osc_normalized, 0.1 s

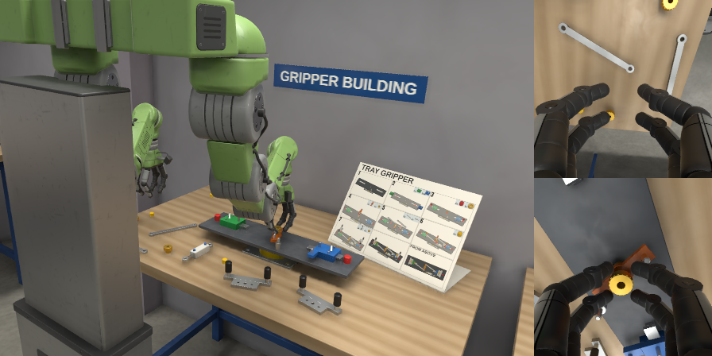R 570 -27 945, -1 0 -100, 92 -39 -1, 18, tips 19 -17 147, 18 17 146, -18 16 147, -18 -20 147. L 427 397 1010, 0 0 -100, -100 -9 0, 30, tips 19 23 146, 18 -23 146, -18 -23 146, -18 23 147. Base. Camera -524 -667 1534, 80 51 -32, 54 -84 4

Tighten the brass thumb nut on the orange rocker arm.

[0.001, 0.003, -0.001, 0.000, 0.000, 0.000, 0.71, 0.000, 0.000, 0.000, 0.000, 0.000, 0.000, 0.000, 0.000, 0.000, 0.000, 0.024, 0.001, 0.001, 0.003, -0.002, 0.000, 0.000, 0.000, 0.53, 0.000, 0.000, 0.000, 0.000, 0.000, 0.000, 0.000, 0.000, 0.000, 0.000, 0.000, 0.000, 0.000, 0.000, 0.000]
